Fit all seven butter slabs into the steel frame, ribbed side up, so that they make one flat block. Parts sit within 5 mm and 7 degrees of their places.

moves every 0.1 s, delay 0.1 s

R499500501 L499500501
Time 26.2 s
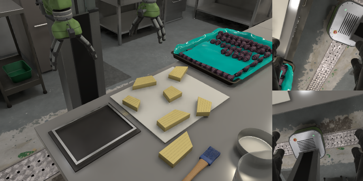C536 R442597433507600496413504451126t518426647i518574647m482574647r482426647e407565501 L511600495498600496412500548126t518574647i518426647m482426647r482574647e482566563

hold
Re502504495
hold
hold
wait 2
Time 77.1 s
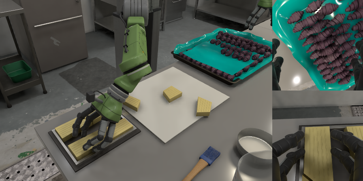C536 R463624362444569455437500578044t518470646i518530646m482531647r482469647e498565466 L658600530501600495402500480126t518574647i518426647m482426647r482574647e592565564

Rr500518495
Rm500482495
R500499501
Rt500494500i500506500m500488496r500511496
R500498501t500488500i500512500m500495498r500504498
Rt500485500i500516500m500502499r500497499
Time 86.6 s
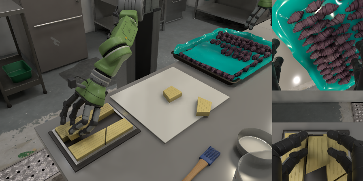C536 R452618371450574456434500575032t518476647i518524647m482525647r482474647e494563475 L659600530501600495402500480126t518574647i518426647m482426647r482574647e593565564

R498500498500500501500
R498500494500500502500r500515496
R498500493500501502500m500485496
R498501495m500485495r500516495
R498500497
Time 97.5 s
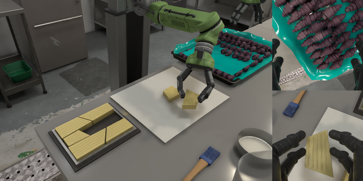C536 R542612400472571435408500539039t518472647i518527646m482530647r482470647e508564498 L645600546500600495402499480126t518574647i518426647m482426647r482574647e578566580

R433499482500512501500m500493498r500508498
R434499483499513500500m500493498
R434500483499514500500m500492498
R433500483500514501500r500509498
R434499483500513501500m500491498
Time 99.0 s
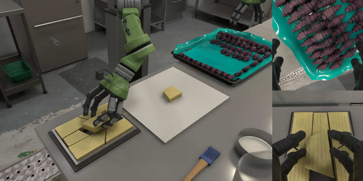C536 R468618379447571454435500576039t518472647i518527646m482530647r482471647e490564485 L644600546501600495402500480126t518574647i518426647m482426647r482574647e578566580

Rm500487497r500512497
Rm500487497
R501499502r500513497
Rm500486497
Rr500514497
Rm500486496
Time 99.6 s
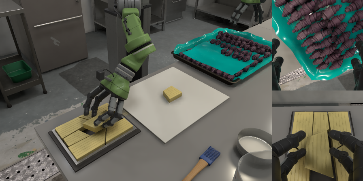C536 R468618379447571453435500576039t518472647i518527646m482529647r482471647e490564485 L644600546501600495402500480126t518574647i518426647m482426647r482574647e578566580

R498500501m500485496
R495500501
R492501501500501500500r500515497
R491501501m500485496
R493501501500501500500r500516497
R495500501
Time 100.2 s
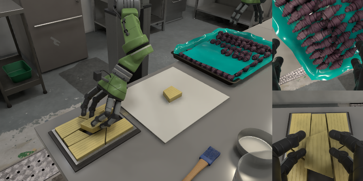C536 R466618379446571454435500576039t518472647i518527646m482529647r482470647e489564485 L644600546501600495402500480126t518574647i518426647m482426647r482574647e578566580

R497501501m500484496r500516496
R498502501r500517496
R499504502
R500505502r500517495
R499505501m500483495
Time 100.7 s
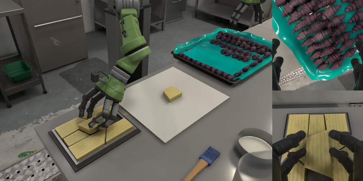C536 R464620379446571454436500577039t518472647i518527646m482529647r482471647e489564485 L644600546501600495402500480126t518574647i518426647m482426647r482574647e578566580

R497503500r500518495
R496501499
R497500500r500518495
Rm500482495
hold
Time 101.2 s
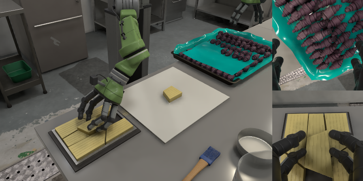C536 R463621379446571454436500577039t518472647i518527646m482529647r482471647e488564484 L644600546501600495402500480126t518574647i518426647m482426647r482574647e578566580

Rr500519494
Rt500497500i500503500m500485495r500516495
Rt500491500i500509500m500491496r500510496
R499498501t500486500i500514500m500498497r500502497
Rt500487500i500514500m500503499r500497498
R500499501m500505500r500494499
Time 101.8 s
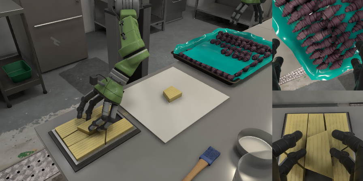C536 R463621379446571454436500576055t518464647i518535646m482530645r482471646e488564484 L644600546501600495402500480126t518574647i518426647m482426647r482574647e578566580

Rm500507501r500492501
Rm500509501r500490502
Rm500509501r500491502
Rm500507501r500494501
R500498502t500501500i500499500m500502500r500498500
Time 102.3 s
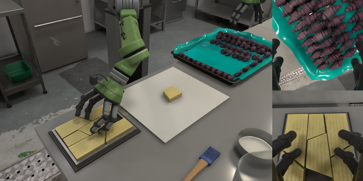C536 R463621379446571454436500577072t518456647i518544646m482540646r482459646e488564484 L644600546501600495402500480126t518574647i518426647m482426647r482574647e578566580

R502491503
R506484506
R517484513
R528489520
R539494528
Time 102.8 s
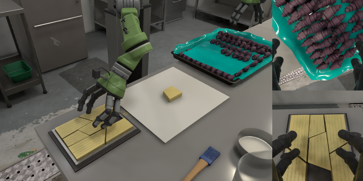C536 R468616382446571454435501576071t518457647i518543646m482542646r482457647e490565489 L644600546501600495402500480126t518574647i518426647m482426647r482574647e578566580

R547498533501500499500e513500518
R551500535
R552500535501500499500
R552501536
R552501536501500499500
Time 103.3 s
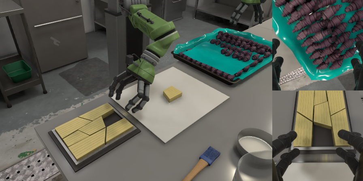C536 R494614399447572454435501576071t518457647i518543646m482542646r482457647e495565500 L645600546501600495402500480126t518574647i518426647m482426647r482574647e578565580

R552501536502500499500
R552500535
R550501534
R547502532501499499500
R540503528
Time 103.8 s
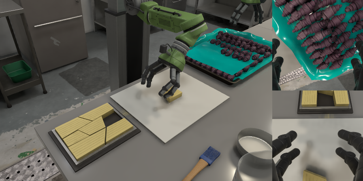C536 R518615416448572455435500576071t518457647i518543646m482542646r482457647e501565504 L645600546501600495402500480126t518574647i518426647m482426647r482574647e578565580

R530503522
R516502513
R505501505
hold
hold
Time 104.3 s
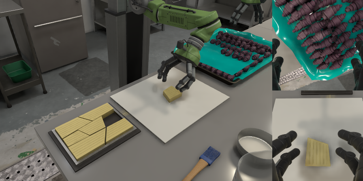C536 R532616425449573455434500575071t518457647i518543646m482542646r482457647e505564505 L645600546501600495402500480126t518574647i518426647m482426647r482574647e578565580

hold
hold
R499507500e504508496
R499515500e505510495
R499517500e505507495
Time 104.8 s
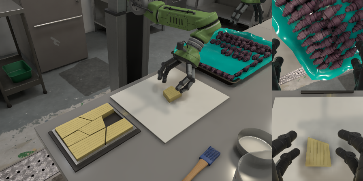C536 R532618425449573455434500575071t518457647i518543646m482542646r482457647e505565505 L645601546501600495402500480126t518574647i518426647m482426647r482574647e578566580

R499513500e505501495
R499511501
R499509502
hold
R499501501
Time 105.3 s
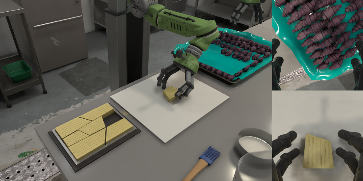C536 R532624425449573455434500575071t518457647i518543646m482542646r482457647e506567504 L645600546501600495402500480126t518574647i518426647m482426647r482574647e578566580

hold
R499500501500501500500
R499500501
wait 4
R498500500
hold
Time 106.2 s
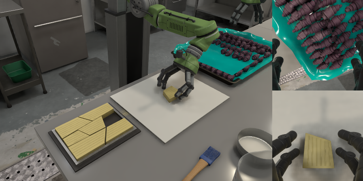C536 R532624425448573456435500576071t518457647i518543646m482542646r482457647e506567504 L645600546501600495402500480126t518574647i518426647m482426647r482574647e578566580

hold
hold
R499499501t500506500i500494500m500494500r500506500
Rt500511500i500489500m500489500r500511500
Rt500504500i500494500m500494500r500506500
Rt500512498i500482497m500482497r500518497
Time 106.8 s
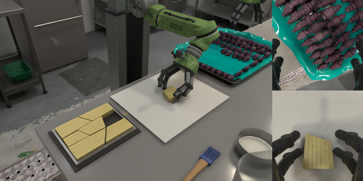C536 R531624424448573456435500576056t518464647i518536646m482535646r482464647e506567504 L645600546501600495402500480126t518574647i518426647m482426647r482574647e578566580

Rt500504500i500497500m500497500r500503500
Rt500505499i500494499m500493499r500508499
Rt500499500i500504501m500498500r500503500
Rt500499500i500502501m500497500
R499497501r500504500
R499490501t500499501m500496501
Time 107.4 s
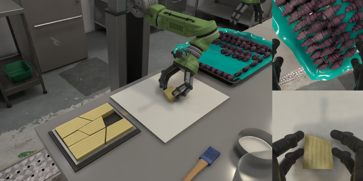C536 R531624424448573456435500576045t518470646i518530646m482534647r482466647e506567504 L645600546501600495402500480126t518574647i518426647m482426647r482574647e578566580

R498483500m500495500r500505500
R495477498m500494500
R485477491m500494499r500506499
R472481483m500494499
R459487475500500500500m500493499r500507499
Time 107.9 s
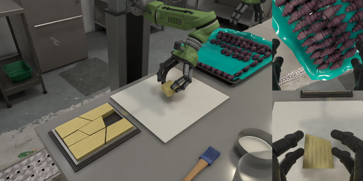C536 R527615422449573456435500576046t518469647i518531647m482534647r482467647e504566504 L645600546500600495402500480126t518574647i518426647m482426647r482574647e578566580

R450494469
R446498465m500492498r500507499
R444500464r500508499
R445501465m500492498r500508498
R446504466m500492498r500509498
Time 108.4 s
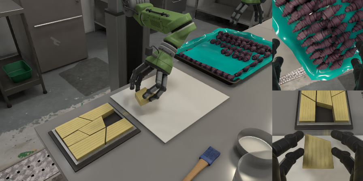C536 R501613404449574456435500576046t518469647i518531647m482533647r482467647e497566501 L644600546501600495402500480126t518574647i518426647m482426647r482574647e578566580

R450508469499499500500m500491498
R458513474r500509498
R472513483m500490498r500510498
R488507493
hold
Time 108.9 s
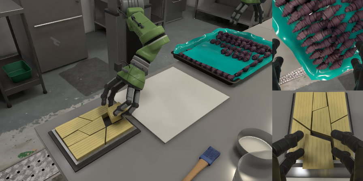C536 R480618390449574456434500575046t518469647i518531647m482533647r482467647e492567494 L644600546501600495402500480126t518574647i518426647m482426647r482574647e578566580

Rm500489498r500511498
hold
hold
Rm500488498r500512498
R498500501
R495500500
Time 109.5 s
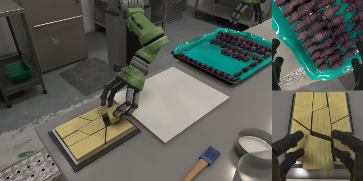C536 R481618390449573455434500575046t518469647i518531647m482533647r482467647e492567494 L644600546501600495402500480126t518574647i518426647m482426647r482574647e578566580

R492501500501501500500m500487498r500513498
R491501500
R492501501r500513497
R495501501m500486497r500514497
R497501501
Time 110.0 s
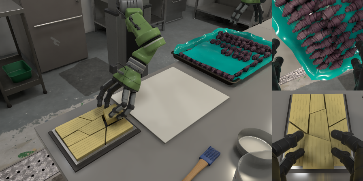C536 R477619390449574456435500576046t518469647i518531647m482533647r482467647e491567493 L644600546501600495402500480126t518574647i518426647m482426647r482574647e578566580

R498503501r500514497
R499505501m500485497
R499505501r500515497
R499504501
R498503500m500484497
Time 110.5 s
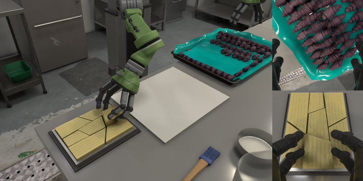C536 R477620390449574456435500576046t518469647i518531647m482533647r482467647e491567493 L644600546501600495402500480126t518574647i518426647m482426647r482574647e578566580

R497502499
R497500500r500516496
Rm500484496
Rm500483496
Rr500517496
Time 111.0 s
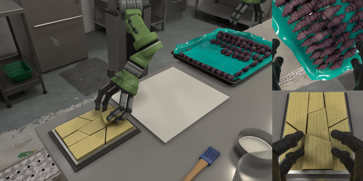C536 R476621389449574456435500576046t518469647i518531647m482533647r482467647e491567492 L644600546501600495402500480126t518574647i518426647m482426647r482574647e578566580

Rt500497500i500504500m500486497r500513497
Rt500491500i500509500m500493498r500507498
Rt500486500i500514500m500500499r500499499
R500499501t500487500i500514500m500505499r500495499
Ri500509500m500507500r500493500
Rm500509500r500491500
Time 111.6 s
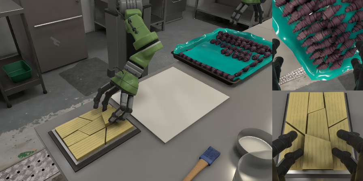C536 R476621389449574456435500576072t518456647i518543647m482535646r482465646e491567492 L644600546501600495402500480126t518574647i518426647m482426647r482574647e578566580

Rm500510501r500490501
hold
Rm500505500r500495500
R499497501
R499489501
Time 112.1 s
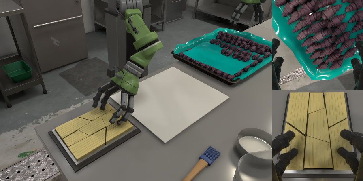C536 R476621389449574456435500576079t518453647i518547647m482546647r482453647e491567492 L644600546501600495402500480126t518574647i518426647m482426647r482574647e578566580

R499480501501498500500
R499471501502493498500
R498465501504487496500
R497462502506480494500
R497462501507477494500
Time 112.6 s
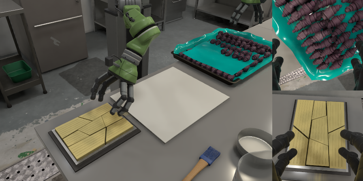C536 R476610389455577454427499569079t518452647i518547647m482548647r482452646e489565495 L645600546501600495402500480126t518574647i518426647m482426647r482574647e578566580

R497463501507478495500
R498468500506482496500
R499481500503489498500
hold
hold
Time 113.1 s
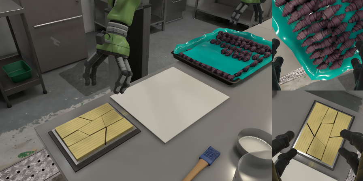C536 R476594389478584451409500541079t518452647i518547647m482548647r482452646e486560495 L644600546501600495402500480126t518574647i518426647m482426647r482574647e578566580

hold
hold
hold
R499501502
hold
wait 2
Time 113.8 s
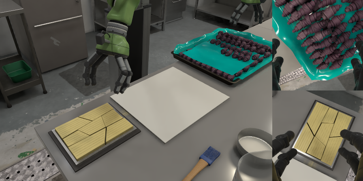C536 R476594389478584451409500540079t518452647i518547647m482548647r482452646e485560496 L644600546501600495402500480126t518574647i518426647m482426647r482574647e578566580

hold
hold
hold
hold
hold
